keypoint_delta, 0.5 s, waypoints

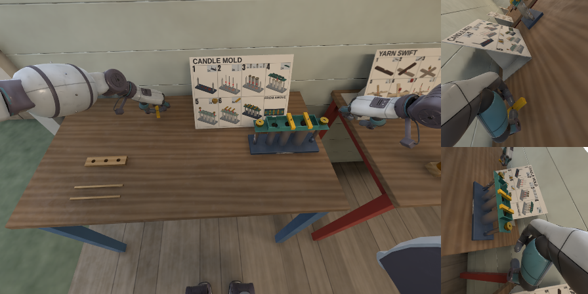R 489 520 480, 31 88 35, -75 0 67, 8, tips 24 38 133, 26 78 135, 9 54 93. L -297 658 667, -9 95 29, -95 0 -31, 1, tips 24 -43 132, 27 -73 135, 9 -56 79. Base. Head -3 55. Camera 694, 0 82 57, 100 0 0

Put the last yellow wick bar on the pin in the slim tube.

R500500500498500502504500496t500500500i500500500m500500499 L647446402514501502506500496t501495498i501505498m500500500 B500500500 E500500
